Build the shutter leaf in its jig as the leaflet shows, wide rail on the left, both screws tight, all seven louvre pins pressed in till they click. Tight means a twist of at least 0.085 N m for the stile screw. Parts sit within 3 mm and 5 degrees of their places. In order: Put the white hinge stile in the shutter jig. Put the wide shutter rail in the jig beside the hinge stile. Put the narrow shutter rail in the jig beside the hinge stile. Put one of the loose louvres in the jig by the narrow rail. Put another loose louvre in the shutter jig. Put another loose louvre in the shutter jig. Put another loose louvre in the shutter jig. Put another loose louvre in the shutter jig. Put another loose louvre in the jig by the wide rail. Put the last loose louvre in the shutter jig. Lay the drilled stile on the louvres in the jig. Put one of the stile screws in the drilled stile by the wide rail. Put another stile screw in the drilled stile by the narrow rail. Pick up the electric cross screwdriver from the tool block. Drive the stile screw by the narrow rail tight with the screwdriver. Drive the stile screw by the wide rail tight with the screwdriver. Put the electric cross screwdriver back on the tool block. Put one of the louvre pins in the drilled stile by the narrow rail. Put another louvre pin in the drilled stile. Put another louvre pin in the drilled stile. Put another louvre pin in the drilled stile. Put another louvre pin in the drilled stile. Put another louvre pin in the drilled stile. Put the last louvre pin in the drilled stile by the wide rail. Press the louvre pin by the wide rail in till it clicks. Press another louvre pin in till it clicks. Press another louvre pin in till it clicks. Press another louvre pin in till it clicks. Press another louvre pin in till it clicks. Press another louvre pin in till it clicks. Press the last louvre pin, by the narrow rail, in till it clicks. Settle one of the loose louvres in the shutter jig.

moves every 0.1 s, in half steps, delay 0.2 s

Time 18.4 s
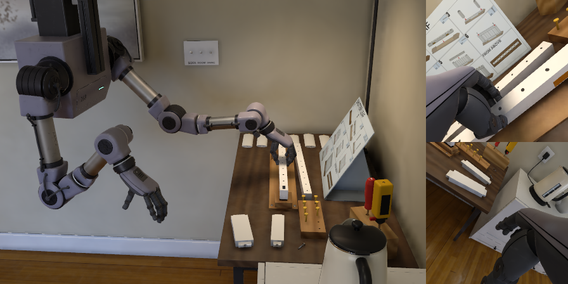C523 R447679551487599498596512473096t515488623i526605624m505606625r484606622l460602603e374678584 L564700672502600505402501518022t515471624i522434625m505435625r488435621l469440609e459655683

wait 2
L500500500
hold
L500502500t509457477i498527488l500501500
L500504500
L500504500
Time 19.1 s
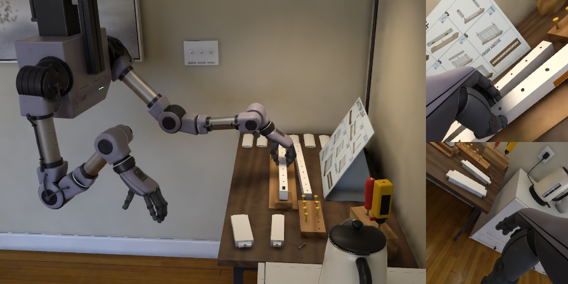C523 R447679551487599498596513473096t515488623i526605624m505606625r484606622l460602603e374678584 L564700672502600505402501518022t515471624i522434625m505435625r488435621l469440609e459655683

L500506500
L500508500
L500512500
L498516500t505457477r500504499l500499500
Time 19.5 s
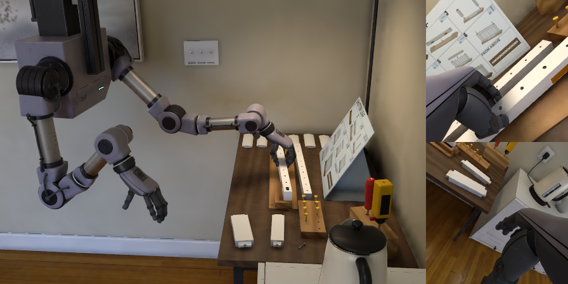C523 R447679551487599498596512473096t515488623i526605624m505606625r484606622l460602603e374678584 L564701672503600505402502518022t517471624i522434625m505435625r488437621l469441609e459655683

L498500500
hold
L496500500
hold
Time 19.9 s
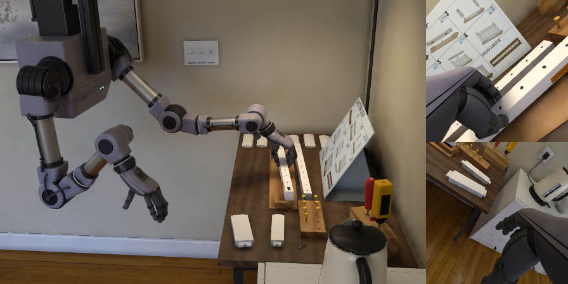C523 R447679551487599498596512473096t515488623i526605624m505606625r484606622l460602603e374678584 L565701672503600505402502518022t517471624i522434625m505435625r488437621l469441609e459655683

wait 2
L500496500
L500494500
L500492500
L502492500
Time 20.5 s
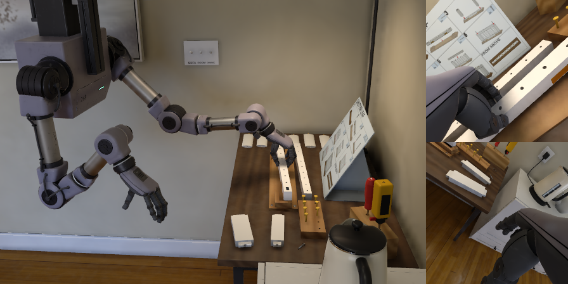C523 R447679551487599498596512473096t515488623i526605624m505606625r484606622l460602603e374678584 L564701672502600505402501518022t517471624i522434625m505435625r488437621l469440609e459655683

hold
Lt504457477m500513494l500501500
hold
hold
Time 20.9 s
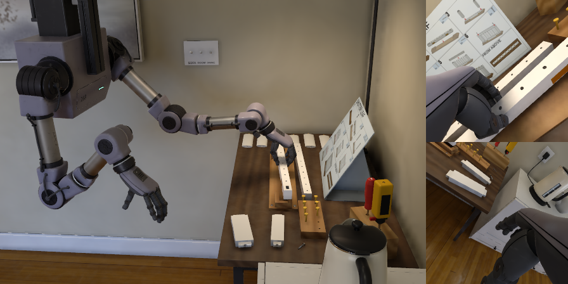C523 R447679551487599498596512473096t515488623i526605624m505606625r484606622l460602603e374678584 L564700672502600505402501518022t517471624i522434625m505435625r488437621l469440609e459655683

L500498502500504502500
L500496502502508502500
L500496502502508500500
L500498500500506500500
